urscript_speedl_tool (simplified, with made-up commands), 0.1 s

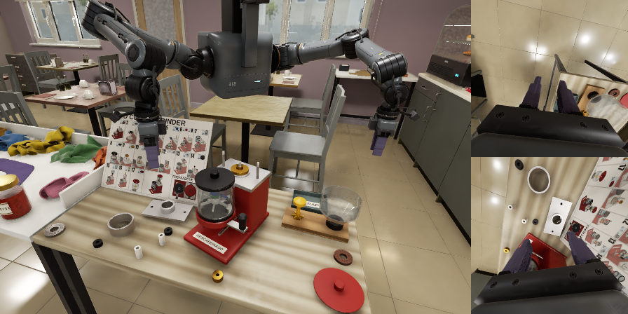R -243 359 668, 0 100 0, -24 0 97, 72. L 516 396 813, 0 100 0, -29 0 -96, 34. Base. Camera 1344, 0 47 88, 100 -1 0

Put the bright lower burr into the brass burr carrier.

right: speedl(in_tool([0.198, 0.092, 0.078, 0.00, 0.00, 0.00]), a=5)
right: rq_move(60)
left: speedl(in_tool([0.000, 0.000, 0.000, 0.00, 0.00, 0.00]), a=5)
left: rq_move(164)
set_base([0.000, 0.000, 0.00])
